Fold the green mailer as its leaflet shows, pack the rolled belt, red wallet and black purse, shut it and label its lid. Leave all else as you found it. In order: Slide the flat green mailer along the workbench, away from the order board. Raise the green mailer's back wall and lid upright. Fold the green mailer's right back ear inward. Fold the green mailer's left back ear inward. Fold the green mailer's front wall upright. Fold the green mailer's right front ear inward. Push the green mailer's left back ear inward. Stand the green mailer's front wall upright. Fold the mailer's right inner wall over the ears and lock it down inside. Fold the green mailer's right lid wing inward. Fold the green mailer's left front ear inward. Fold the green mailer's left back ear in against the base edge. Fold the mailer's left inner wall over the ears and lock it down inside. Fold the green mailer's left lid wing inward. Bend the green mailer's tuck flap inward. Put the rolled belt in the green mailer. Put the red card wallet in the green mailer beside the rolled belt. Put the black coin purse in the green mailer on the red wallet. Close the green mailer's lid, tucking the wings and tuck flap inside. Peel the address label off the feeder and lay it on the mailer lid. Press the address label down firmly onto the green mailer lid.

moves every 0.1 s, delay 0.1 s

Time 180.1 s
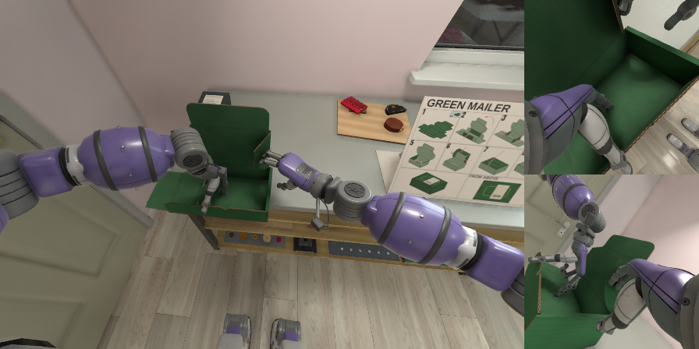C555 R506614336453576544445435553070t515504624i525591625m506588625r490541566e600575261 L464633326486588455472453416096t515519621i522405627m506402625r490460566e402557290 E505555

R497500503
R508500498498499497500i500501500
R518501494496499496500
R523505496496499497500i499500500
R524509499498498498500
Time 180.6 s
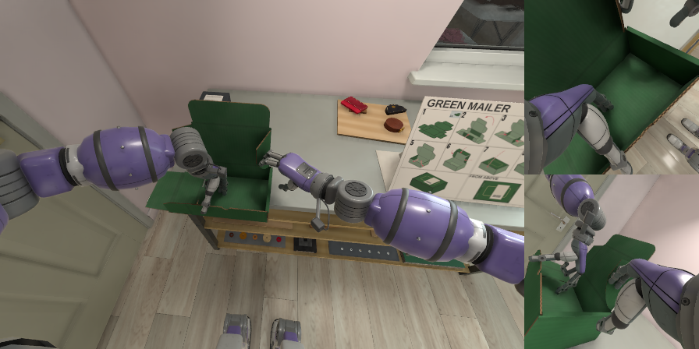C555 R511614334456580542442440555071t515504624i525592625m507589625r490541566e605569261 L464633326486588455472453416096t515519621i522405627m506402625r490460566e402557290 E505555

R521512503i499499501
R518511506499499499500i499499501
R517510509i499498500
R517508511
R518507512
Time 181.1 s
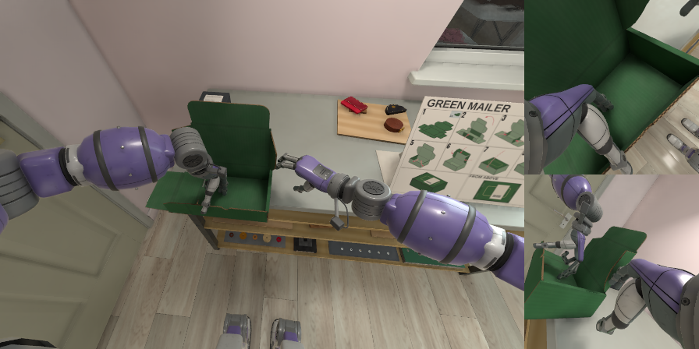C555 R521619337457581540440441555070t515504624i523590625m507589625r490541566e606570256 L464633326486588455472453416096t515519621i522405627m506402625r490460566e402557290 E505555

R519504511
R515500503499502499500
R510494492498504498500
R508490484498506498500
R508488481498508498500
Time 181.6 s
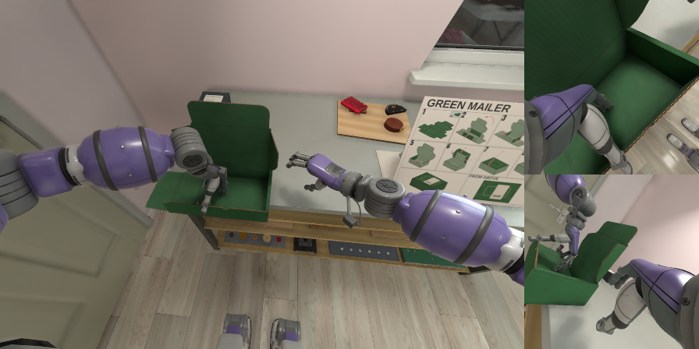C555 R529617335460582541442443559070t515504624i523589625m507589625r490541566e611566253 L464633326486588455472453416096t515519621i522405627m506402625r490460566e402557290 E505555

R507490482498507498500
R506493487498505499500
R503497494
R501499499500501500500
hold
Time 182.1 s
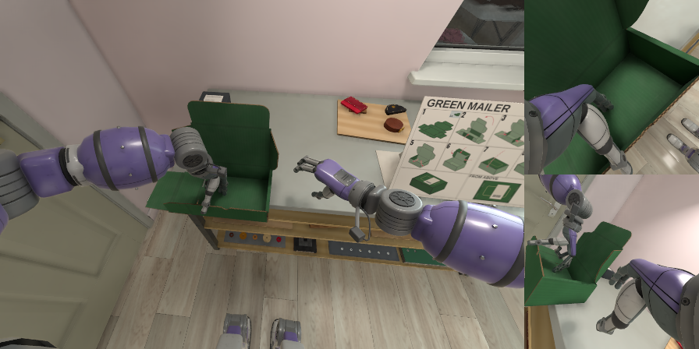C555 R532614329465584542446445564070t515504624i523589625m507589625r490541566e615561249 L464633326486588455472453416096t515519621i522405627m506402625r490460566e402557290 E505555

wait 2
R499501502
Re498506496
Re497511492
Re496511491 Le506502504
Re496510491
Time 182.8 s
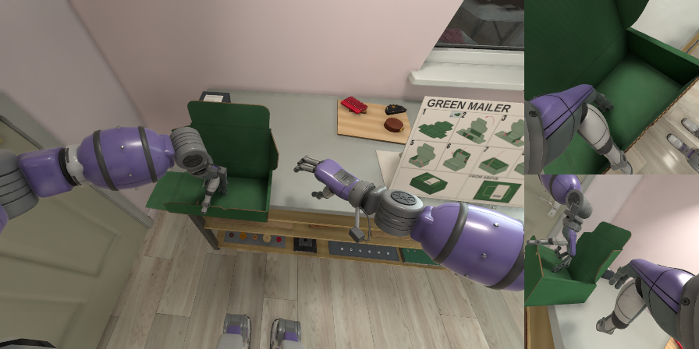C555 R532614329465584542447445565070t515504624i523589625m507589625r490541566e614564246 L464633326486588455472453416096t515519621i522405627m506402625r490460566e402556290 E505555

Re496510491
R500502501e496510492
Re495510492
Re495510492
Re494511491
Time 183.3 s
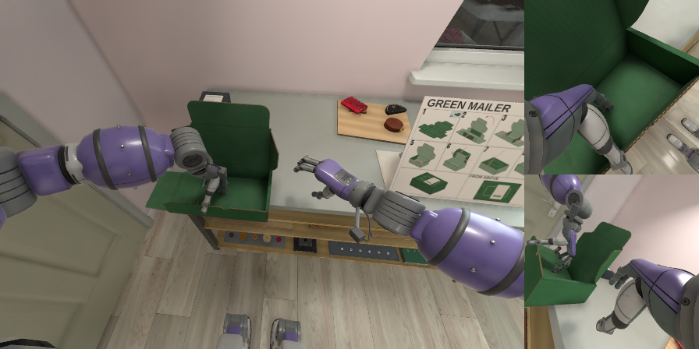C555 R532614329465584542447445564070t515504624i523589625m507589625r490541566e612569242 L464633326486588455472453416096t515519621i522405627m506402625r490460566e402556290 E505555

Re494511492
hold
hold
hold
R501500499498499498500 L496506493
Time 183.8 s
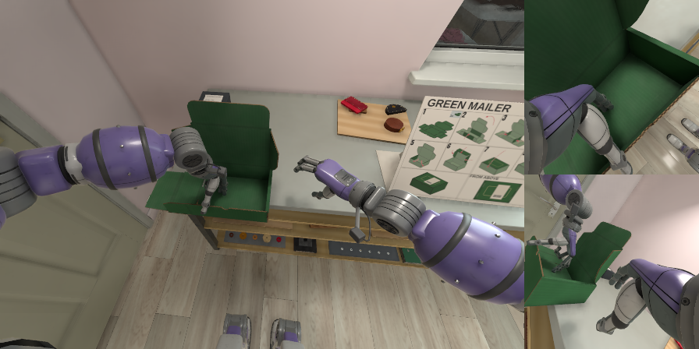C555 R532614329465584542446445564070t515504624i523589625m507589625r490541566e610572240 L464633326486588455472453416096t515519621i522405627m506402625r490460566e402556290 E505555

R502500497496498496500 L496497493
R503499494495497495500 L497490493499500501500
R503499490493497493500 L498485494505500499500
R504499488492496492500 L498484493509500497500
R504499488492496492500 L499486491511500496500
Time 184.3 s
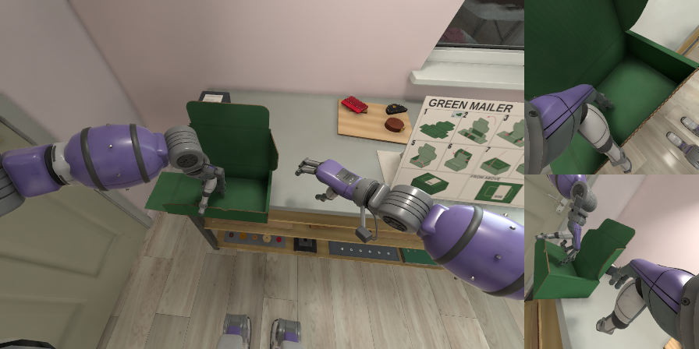C555 R533613325471590533439456566070t515504624i523589625m507589625r490541566e615564243 L463628323486590458472456415096t515514623i523401626m506398625r490460566e397553286 E505555

R505500488491496492500 L502484490513502495500
R505500488491496491500 L505481488514504495500
R505499488491495491500 L506480488514506494500
R505500488491495491500 L507482488513508494500
R505500488491496492500 L507488492511511495500
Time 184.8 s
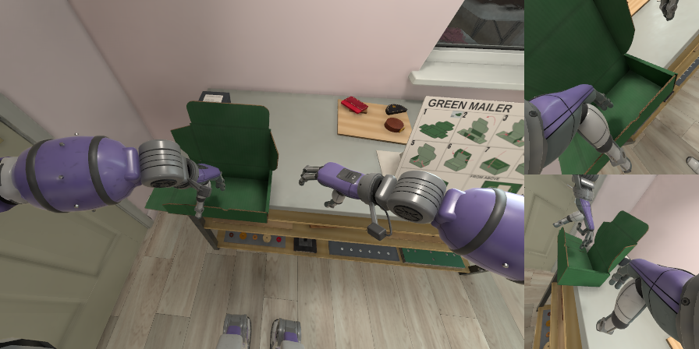C555 R537613318484597517428477566070t515504624i523589625m507589625r490541566e618556248 L465618318494598483463482409096t515513623i523401626m506398625r490460566e389550277 E505555

R504500488492496492500 L506495497508514496500
R504500489492496492500 L505498499506516496500
R503500490493496493500 L504498499505516496500
R502500493494497495500 L503499500504513497500
R502500495496498496500 L502499500503509498500
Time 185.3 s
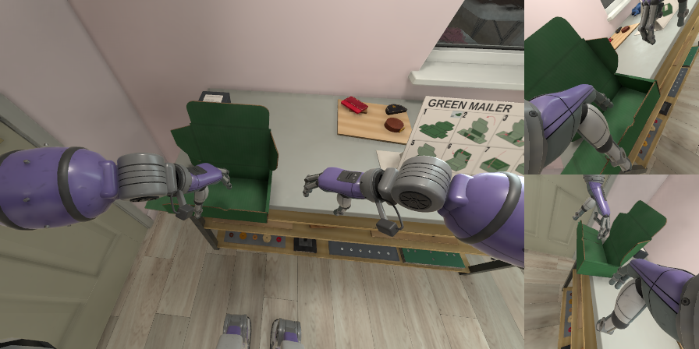C555 R539612312498600503422496562070t515504624i523589625m507589625r490541566e618554251 L469615317499600498440498420096t515513623i523401626m506398625r490460566e386547273 E505555

L501500500501505498500
L501501500500502499500
hold
hold
hold
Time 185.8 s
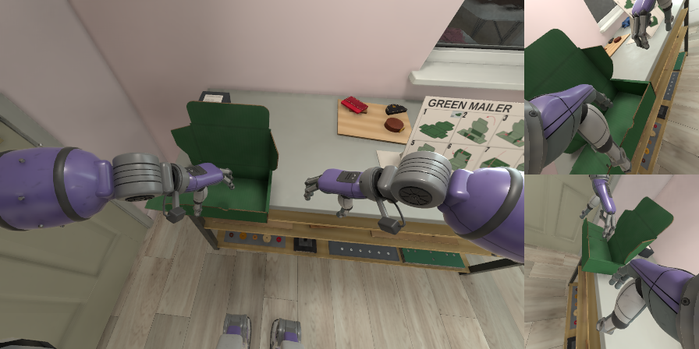C555 R540612311500600500421500562070t515504624i523589625m507589625r490541566e618554251 L469615317500600500434500424096t515513623i523401626m506398625r490460566e385547272 E505555

L500500499
R500501499
hold
R500500499
hold
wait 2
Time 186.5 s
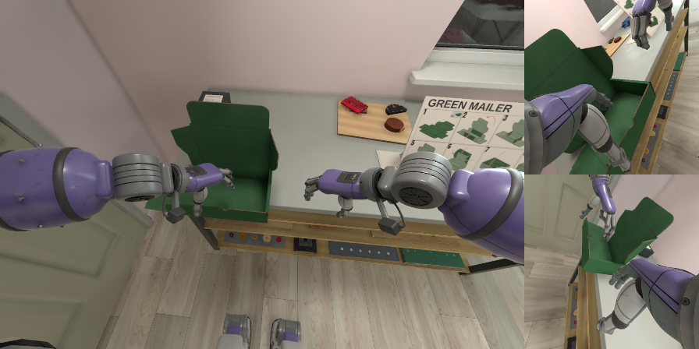C555 R540612310500600500421500562070t515504624i523589625m507589625r490541566e618554251 L469615317500600500434500424096t515513623i523401626m506398625r490460566e385546272 E505555

hold
Le500505497
Le500510493
Le501513491
Le501513491
Le501514491
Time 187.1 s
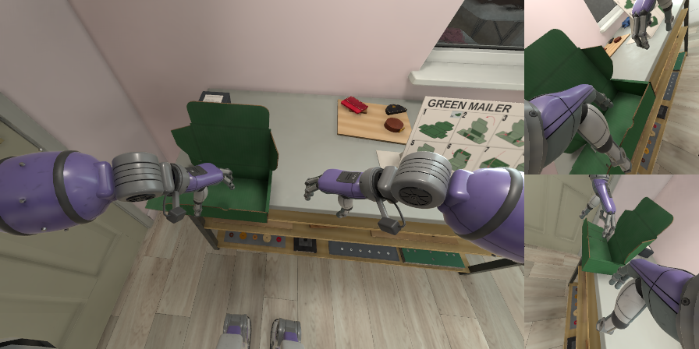C555 R540612311500600500421500562070t515504624i523589625m507589625r490541566e618554251 L469615317501600500434500424096t515513623i523401626m506398625r490460566e385552269 E505555

Le502514491
hold
hold
hold
B500501500
B500504500
